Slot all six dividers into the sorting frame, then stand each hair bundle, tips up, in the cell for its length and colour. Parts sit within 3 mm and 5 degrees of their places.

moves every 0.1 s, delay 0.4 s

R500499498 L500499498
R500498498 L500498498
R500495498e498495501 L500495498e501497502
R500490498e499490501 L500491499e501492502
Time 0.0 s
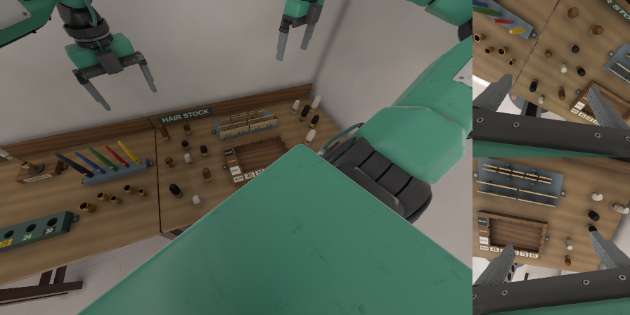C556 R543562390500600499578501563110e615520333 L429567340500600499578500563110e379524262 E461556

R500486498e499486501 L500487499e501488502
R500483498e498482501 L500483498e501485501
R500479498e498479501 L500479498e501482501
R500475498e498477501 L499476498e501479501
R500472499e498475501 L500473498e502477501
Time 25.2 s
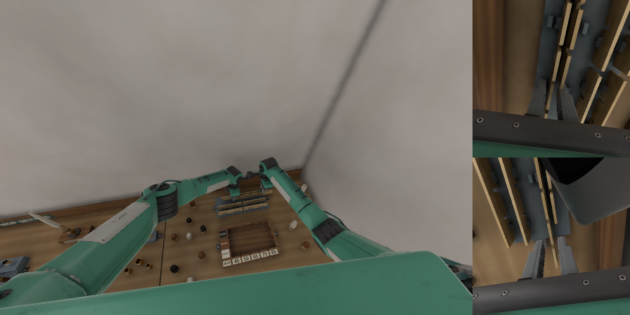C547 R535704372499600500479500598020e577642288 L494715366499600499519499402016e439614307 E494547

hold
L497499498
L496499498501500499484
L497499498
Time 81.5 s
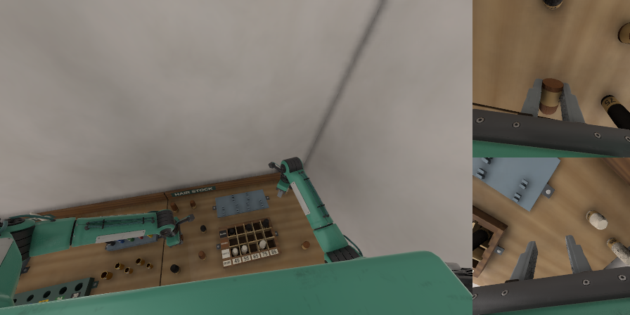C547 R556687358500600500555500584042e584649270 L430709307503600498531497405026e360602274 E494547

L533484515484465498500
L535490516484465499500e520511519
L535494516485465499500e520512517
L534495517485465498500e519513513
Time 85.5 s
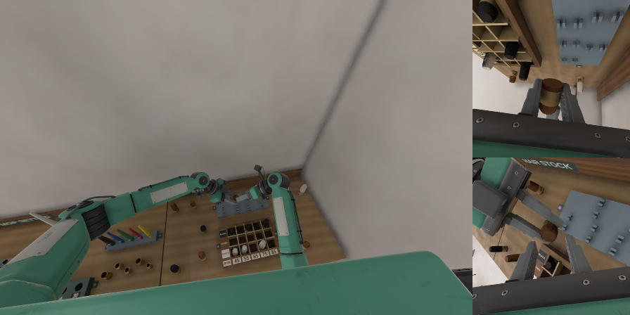C547 R501674344429570505555550567042e547656250 L497684344570571493509500600026e389616292 E494547

R498499500500500500460
R500499499500500500460
R500500499500500500466
hold
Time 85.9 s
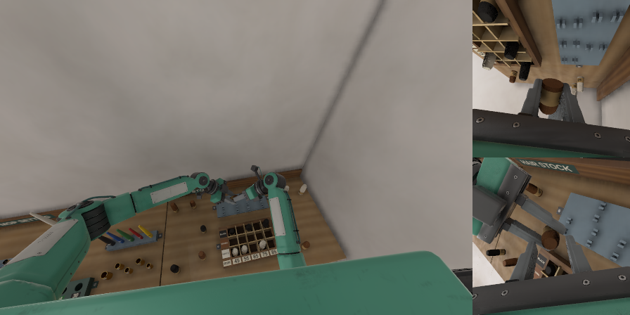C547 R498676345430571507556549567042e546656250 L497684344570571493509500600026e390615292 E494547

R501499499 L501499499500500500520
hold
hold
L500499499
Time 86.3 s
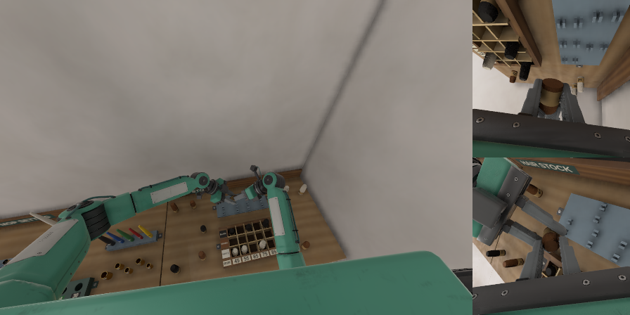C547 R498676345430571507556549567023e546655250 L497684344570571493509500600026e390616292 E494547

L499498499
L494493499
L488487500
L483482501
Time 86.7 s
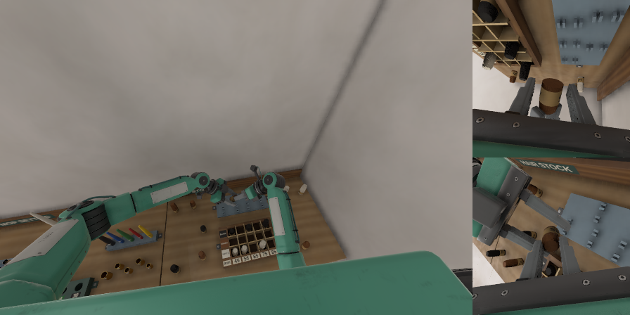C547 R498676345430571507556549567023e546655250 L497684344570571493509500600046e390616292 E494547

R500499498 L480481500501500500500e483486498
R499499494500499499500 L478489499502505501500
R498500487500499497500 L476500499505511502500
R497501477500498492500 L467508498509520505500
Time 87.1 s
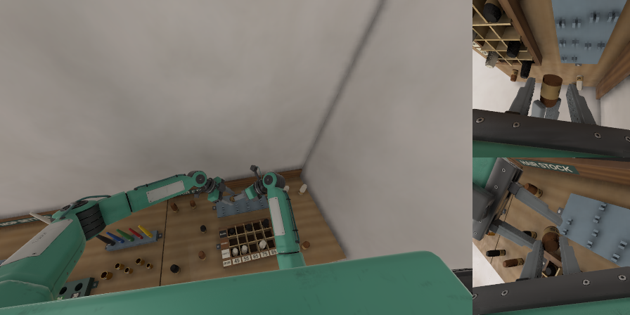C547 R498676345430571507556549567023e545655250 L493681345570571493509500600046e387614292 E494547

R496501467501496488500e500502482 L457511497512529507500
R495502459501494484500e502502479 L454512497514533507500
R495503454501492480500e505502480 L457512497514534507500
R496506453501491477500 L460511498515534508500
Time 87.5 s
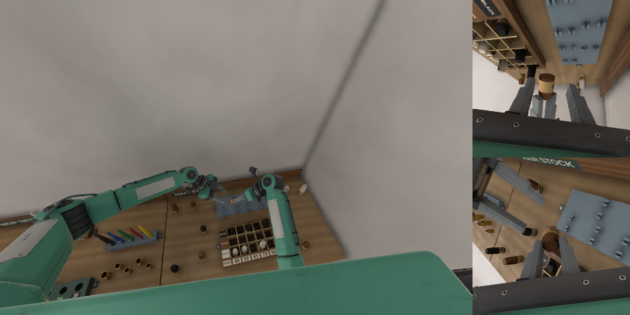C547 R497676342432573506557548567023e546656249 L485678345569572491517497599046e381610290 E494547

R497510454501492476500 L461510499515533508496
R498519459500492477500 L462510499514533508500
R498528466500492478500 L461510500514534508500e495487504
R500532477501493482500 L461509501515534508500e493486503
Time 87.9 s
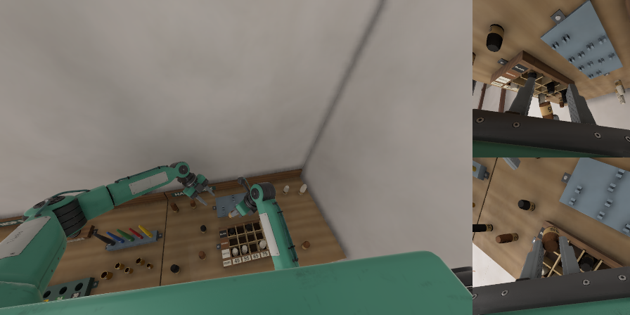C547 R495677323454589502561529574023e547656239 L463683344551583476565481574046e378606291 E494547

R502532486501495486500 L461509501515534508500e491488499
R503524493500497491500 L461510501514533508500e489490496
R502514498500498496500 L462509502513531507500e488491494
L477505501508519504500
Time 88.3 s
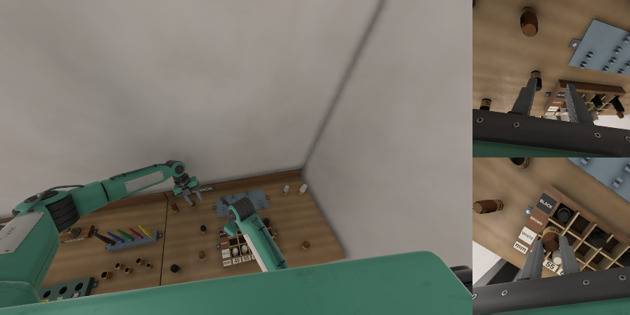C547 R493685309483599500559510580023e551657234 L448687345532591474591478534042e376601292 E494547

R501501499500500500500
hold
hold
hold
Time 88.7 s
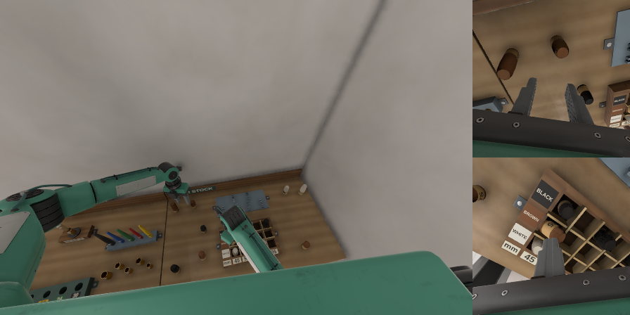C547 R494696305499600500555501584000e553657234 L429692346510598485597487478042e371596290 E494547

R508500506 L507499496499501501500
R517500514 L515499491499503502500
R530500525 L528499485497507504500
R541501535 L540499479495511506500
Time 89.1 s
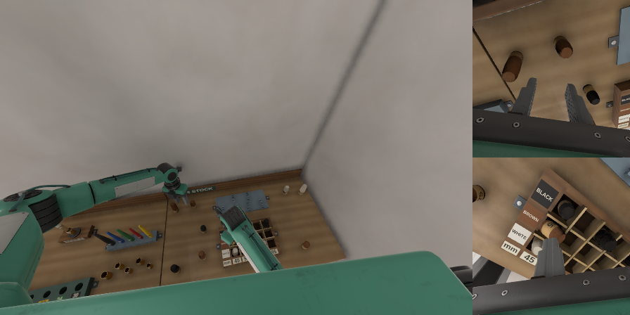C547 R494696305499600500555501584000e553657234 L429692346509599486596488477042e370596290 E494547

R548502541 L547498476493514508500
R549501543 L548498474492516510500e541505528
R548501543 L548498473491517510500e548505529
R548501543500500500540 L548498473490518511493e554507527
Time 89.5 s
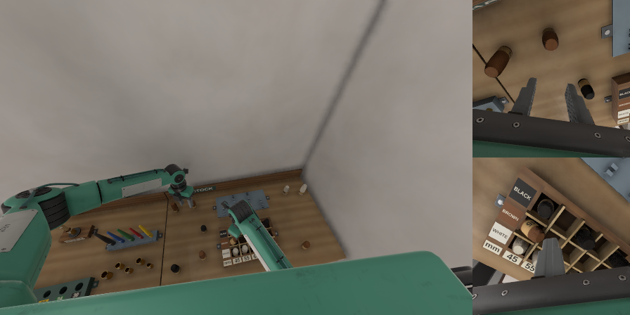C547 R503697314499600500555501584000e557657238 L437693341504598482595491470042e373597293 E494547

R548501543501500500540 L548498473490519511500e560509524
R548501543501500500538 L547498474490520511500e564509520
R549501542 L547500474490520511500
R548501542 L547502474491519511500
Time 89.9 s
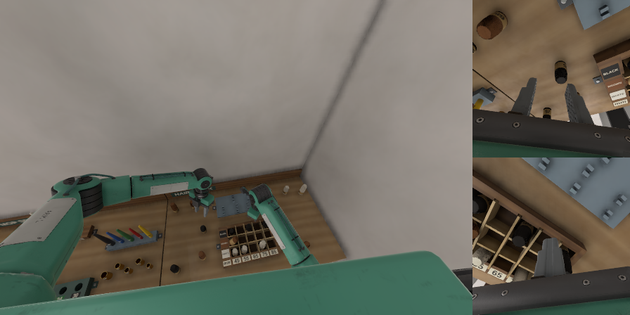C547 R523698332498600499555501584000e566656249 L457692330484594471585498448041e389599303 E494547

R548501542 L547504474491518510500
R547501542 L545507476492516510500
R546500541 L541514478493514508500
R542500539 L534519482494512506500
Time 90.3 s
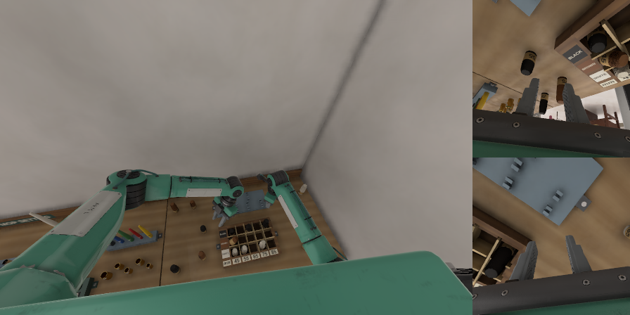C547 R544699351498600500554501584042e575653262 L477692319459585466566502425035e416603312 E494547

R531500529 L520519488497509504500
R519499517 L508515494499505503500
R508498507 L500508498
hold
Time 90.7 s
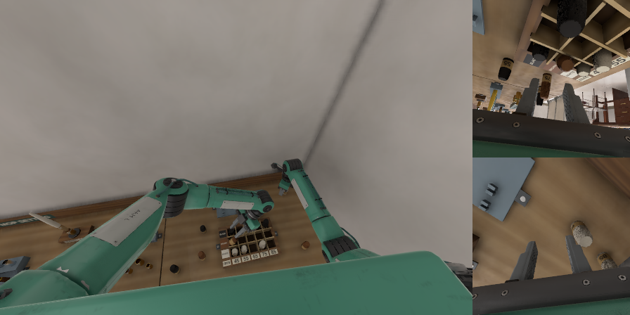C547 R564701370498600500554501584042e582646276 L496697309441574468547500412035e446610309 E494547

L499500499500500499500
hold
hold
L496502497501501499500e500498502
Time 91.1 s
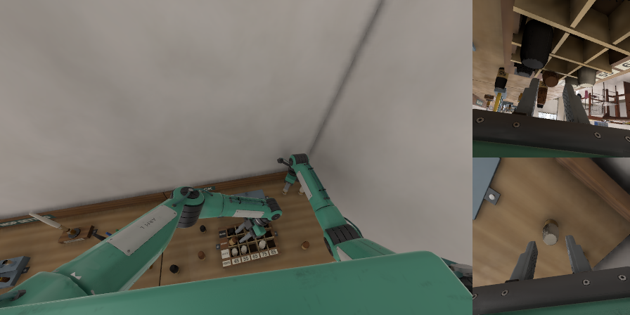C547 R572701377498600500554501584042e585642284 L500702307436571471541499409035e458615303 E494547

L493506496502502499500
L491508496503502499500
L492507495503502499500
L494504496
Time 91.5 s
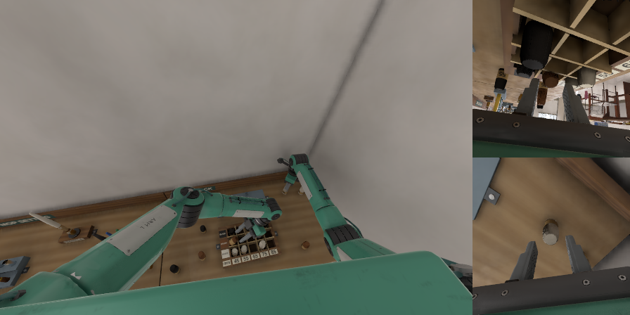C547 R572701377499600500554501584042e585642284 L500703307436571471541499409035e458615303 E494547

L496502498501501499465
L498501499
hold
hold
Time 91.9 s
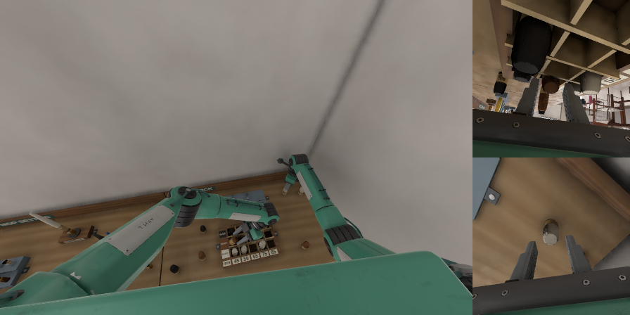C547 R572701377499600500554501584042e585642284 L497706306436573475538502407035e456615304 E494547

L499499499
L500494500
L502487500
L503480500
L502478500501499499500
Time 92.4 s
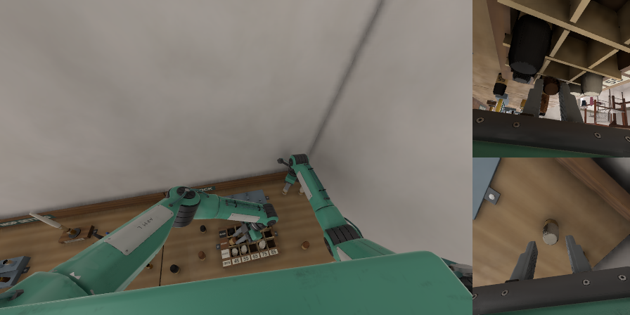C547 R572701377499600500554501584042e585642284 L497706306436573476537502407024e454615304 E494547

R499499499500501499500 L498486498505493493500
R498498499 L495496496510487486500
R497498499 L493500497515482481500e448495508
L494500497516480479500
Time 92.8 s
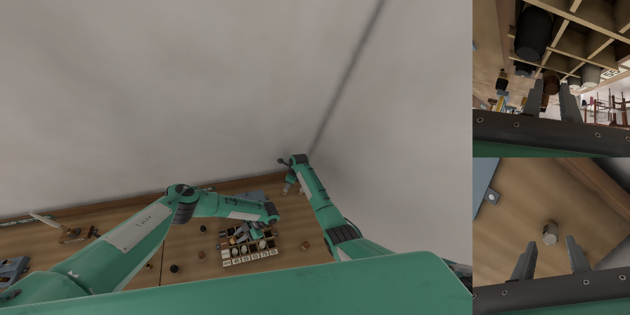C547 R572701377499600500554501584042e585642284 L498702306437574476537502407024e453613306 E494547

L495499497517479478500
L496499497517479478500
L496498498515482480500
L495497498513485483500
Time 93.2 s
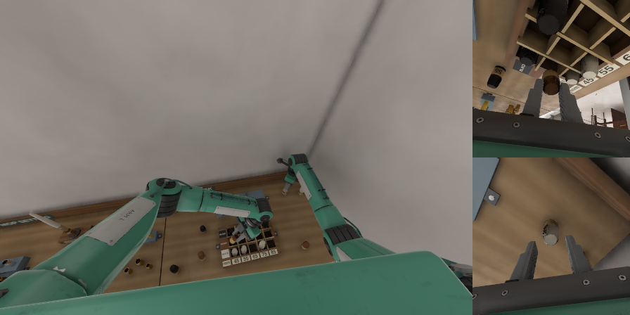C547 R572701377499600500555500583042e585642284 L496699305451584478549506413024e437610309 E494547

L496498498507491490500
L498499499502496496500
hold
R500499499
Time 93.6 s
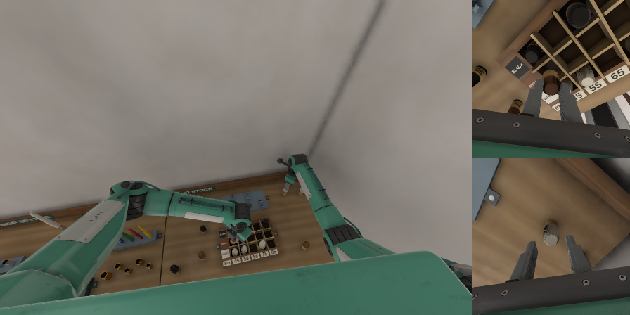C547 R572701377499600500555500583042e585642284 L495699305490599494578504437024e413611306 E494547

R499500499 L499502499
R499509499 L499513499
R499517499e492502503 L499524499501501501500
R500518499 L499524499e508509497
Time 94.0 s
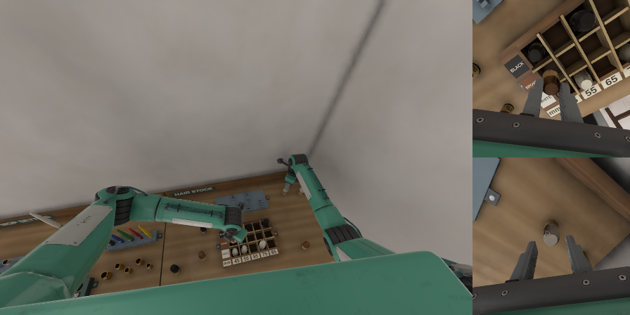C547 R572701377499600500555500583042e585642285 L494698305500600499583500444024e407613303 E494547

R499514499 L499518500e505505498
R500508499 L500511499
R500503499500500500460 L500505498500500500518
R500499499500500500460
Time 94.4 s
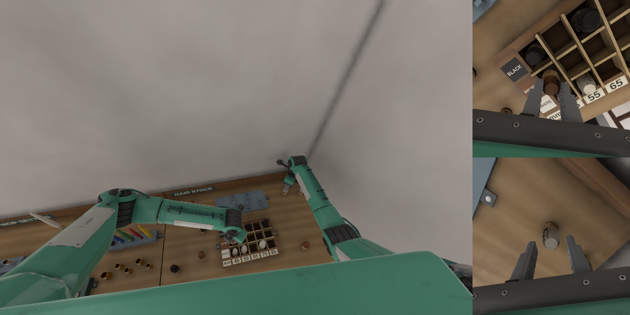C547 R572705377499600500555500583042e584642285 L494704304499600500583501444024e408615302 E494547

R499499499500500500466
hold
R499497499 L499499499
R499489498 L499493500
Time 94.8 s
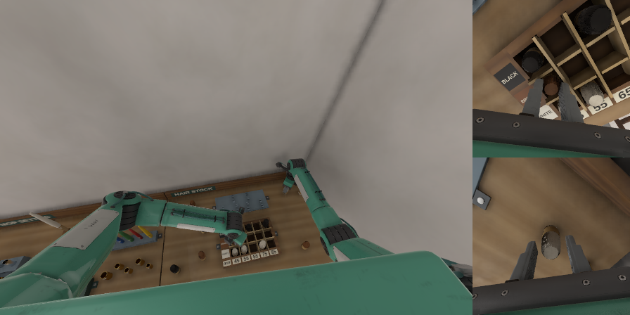C547 R572710377499600500555501583033e583642285 L494709305498600500583501444034e410617301 E494547

R499477497 L496486501
R494460491 L486479506
R488449483 L474476512
R479449471500500500500 L461479518e465476502
R471456460 L454485522e462475498
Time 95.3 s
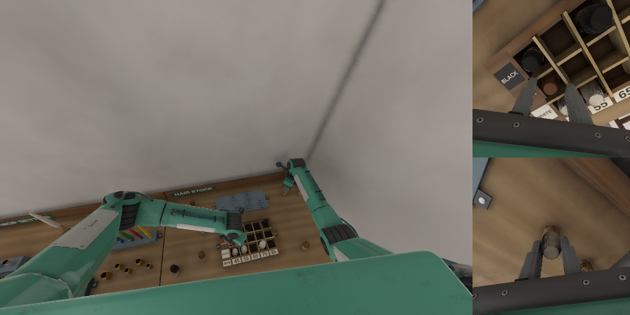C547 R572708377499600500555501584026e583642285 L494708304499600500583501444042e409617301 E494547

R466468452501500501500 L452489524e462478494
R463478448 L452493524e465480492
R462487445502500502500 L452496523e467481490
R462492444502500502500 L451497524e470482489
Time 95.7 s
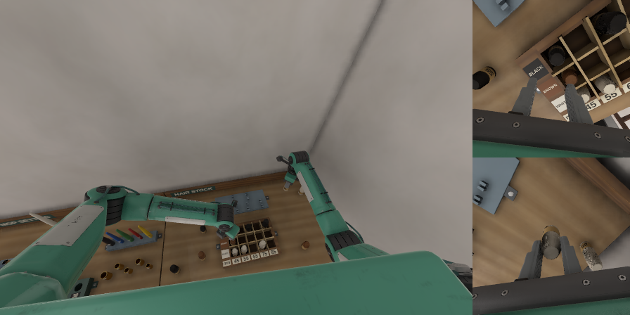C547 R567689370499600500555500583026e586645279 L484699310499600500583501444042e398609302 E494547

R461497443502500501500 L452498524e474484489
R461499443501500501500 L452499525e476485488
R461500444 L452499525e479487489
R461501445 L451499525e481488489
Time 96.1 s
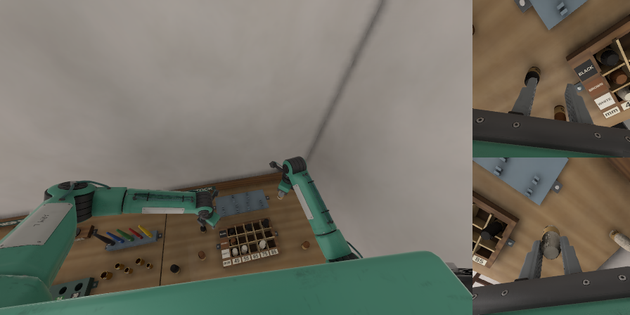C547 R553678349498600503555498583026e583651263 L463696321499600500583501444042e383600299 E494547

R462506446 L452499524e484490490
R464513448499499500500 L453499523e486490491
R470528456498499499500 L456499522e489491493
R477539467496500498500 L460498520
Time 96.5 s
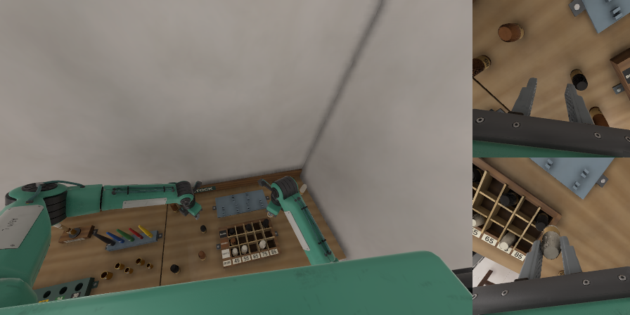C547 R536677325496600506555497583026e578655244 L442696332499600499583501444042e372594294 E494547

R488537482496500499500 L471499515
R496527493497500499500 L483499509
R501514498 L493499504
hold
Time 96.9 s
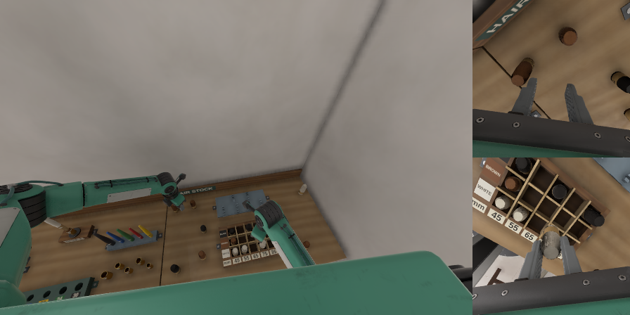C547 R521684304497600504555498584026e573656228 L422696343499600499583500444042e366589290 E494547

hold
hold
hold
hold
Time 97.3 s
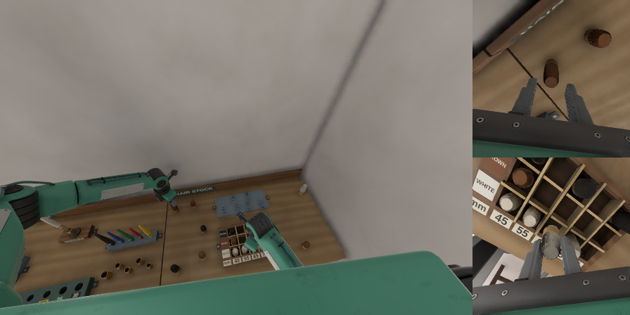C547 R517696299499600500555501583026e572655224 L413696347499600499583500444042e364588288 E494547

R501499500
R502499500 L502499500
hold
hold
hold
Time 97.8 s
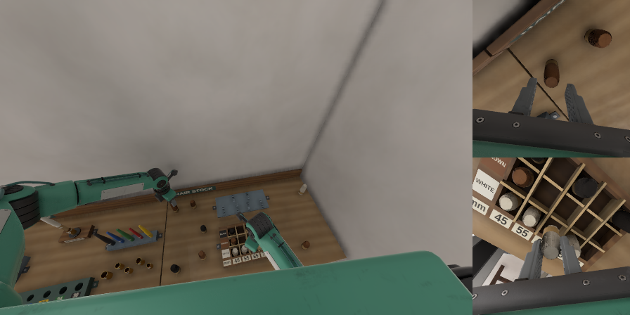C547 R517696299499600500555501583026e572655224 L413696348499600499583501444042e364588289 E494547

R501513499 L501513498
R501526500 L501526497500500499500
R501526500501500501500 L501528497
R501519499 L501521499500500500500
R502511499 L501511499
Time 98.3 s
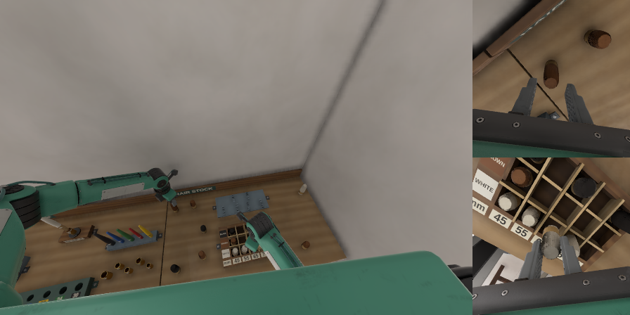C547 R517696299499600500555501583026e572655224 L413696348499600499583501444042e364588289 E494547

R501505499500500500516 L501504499500500500460
R501501499 L500500500500500500460
L500499499500500500467
hold
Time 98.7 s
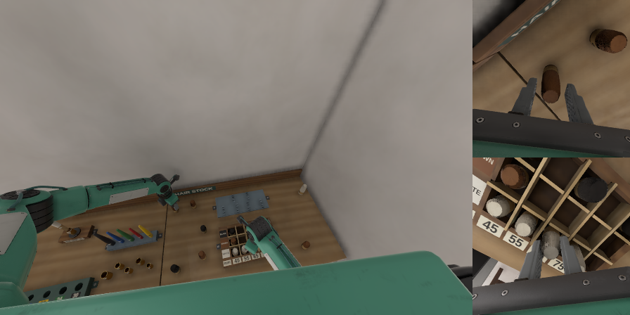C547 R517706299499600500555501583026e573655223 L413707347500600499583500444042e368595289 E494547

R501498499 L501497499
R501490499500501500500 L502489499
R502479500500504500500 L506478498e495487502
R505462503500509500500e488501500 L520466494e495482505
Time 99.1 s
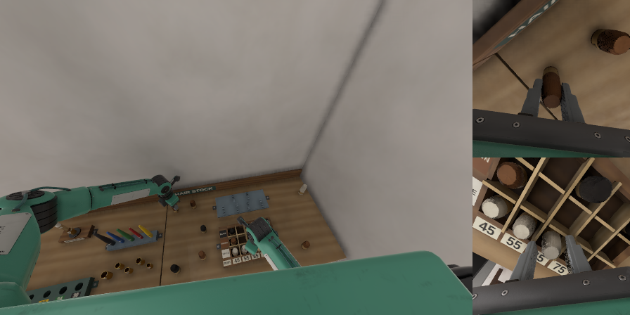C547 R517707299499600500555501583042e573655223 L413708347500600499583499444026e369596289 E494547

R510451508500514500500 L537459490
R520458518500516500500 L551464486
R531471528500518500500 L560474484
R540486538500521500500 L565483483e524504521
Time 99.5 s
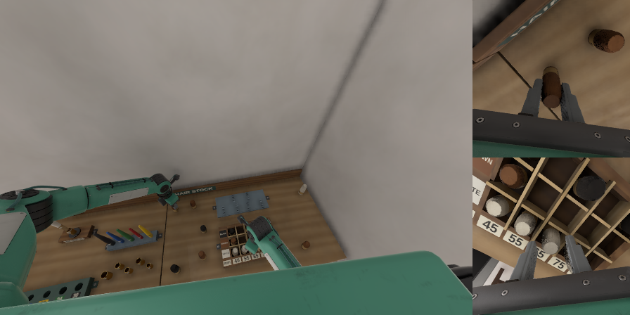C547 R518703299499600500557501582042e573655223 L414704347500600499583500444026e367593289 E494547

R545496543500523500500 L566487482e530505524
R547499544500524500500 L566492482e534508524
R547499543500525500500 L566494481e539512523
R546499543500526500500 L566496480e543515521
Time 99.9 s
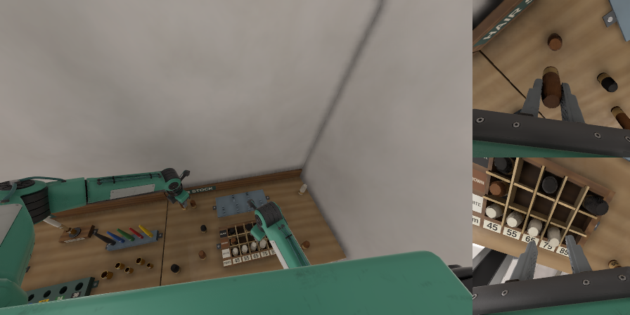C547 R524687305499600500572501569042e568656227 L430691343500600499583500444026e369588294 E494547

R546499544500526500500 L566498481e546516519
R547500545501526499500 L566500482e550516518
R547500545501526499500 L565500482e553516515
R547499544500526499500 L566501481e556515512
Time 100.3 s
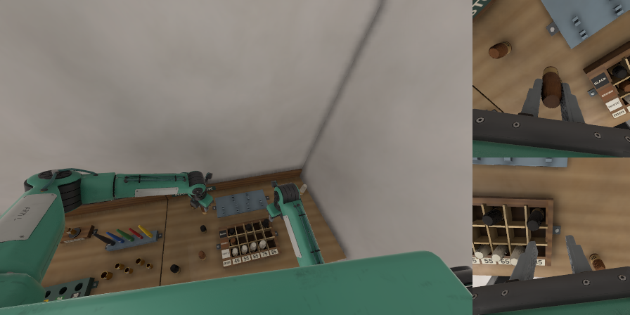C547 R546685326498600500594502535042e566657239 L462686334499600499583500444026e383592303 E494547

R546499544500525499500 L565502481e558515508
R546501544501523499500 L564504481e559515504
R546504544501521499500 L564505482e561515499
R543510542501519499500 L562510482e561515494
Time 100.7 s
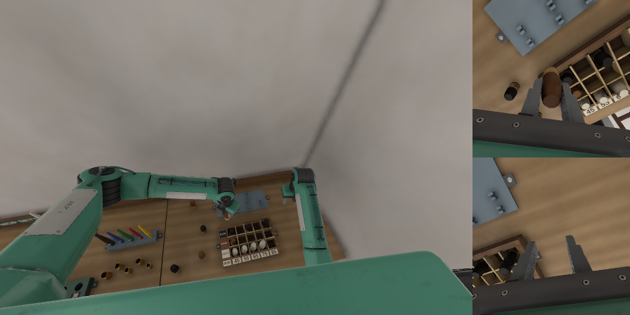C547 R566686345498600500600502497042e565655256 L490685326499600499583500444026e405598311 E494547

R538516537501517499500 L557514483501499499500e557514490
R525519524501512499500 L539516487
R512516511501506499500 L520515493
R502509503501502499500 L506509497
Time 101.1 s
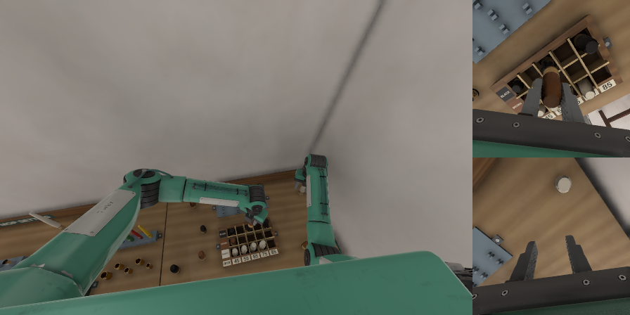C547 R585687365498600500593501462042e568650275 L519688318499600499583500444026e430605313 E494547

hold
R499499499
hold
hold
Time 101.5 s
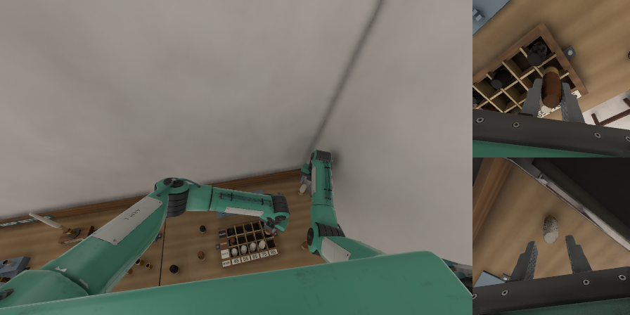C547 R596695376498600500584501446042e571644286 L536695313499600500583501444026e448610308 E494547

hold
hold
R498498498 L497498499
hold
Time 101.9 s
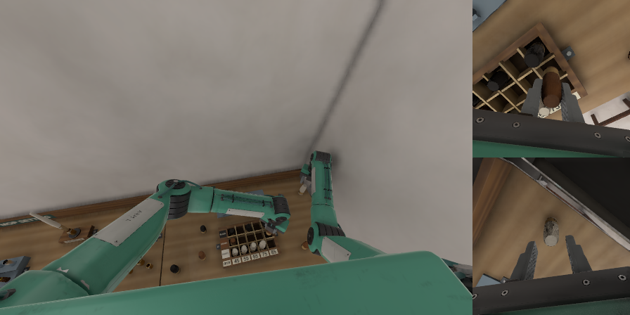C547 R597696377499600501584501446042e572644287 L537695313500600500583500444026e449611308 E494547

L499499499
hold
hold
R499513499 L499513499500500501500
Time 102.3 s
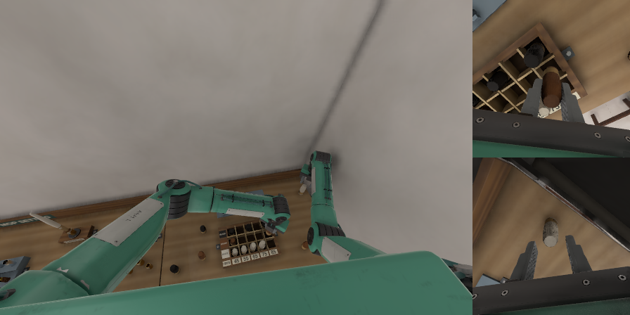C547 R597696377499600501584501446042e572644286 L537695313500600500583500444026e448611308 E494547

R498526499 L498525498
R498527499 L499526498
R499520499 L499520499
R499511499 L498511499
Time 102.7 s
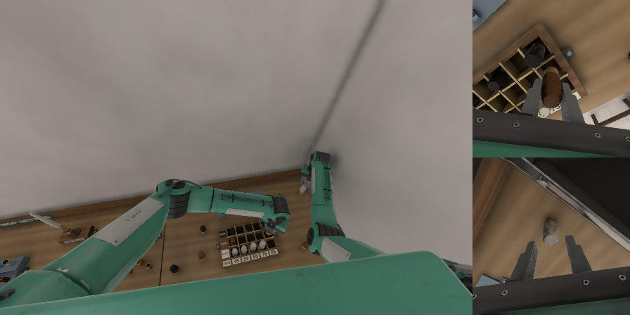C547 R597696376499600500584501446042e572644286 L537695313500600500583500444026e449611308 E494547

R499503499500501500460 L499504499500500500516
R499499499500501500460
R500499499500500499460
R500499499500500499490
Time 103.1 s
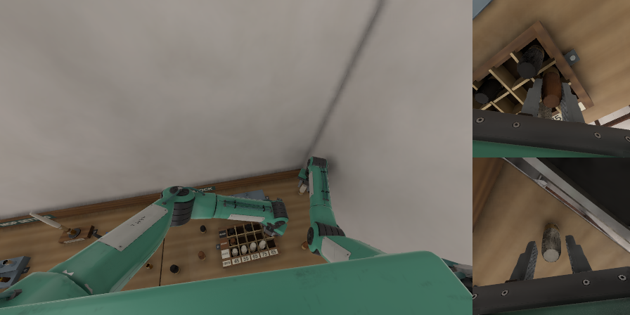C547 R596707376499600500584501446042e572644287 L537706313499600500583501444026e451616304 E494547

R499497499500500500490 L499497499
R499489498500498500490 L499489499
R498478497500496500500 L498477499e495488510
R494461492500491500500 L496459499e490480517
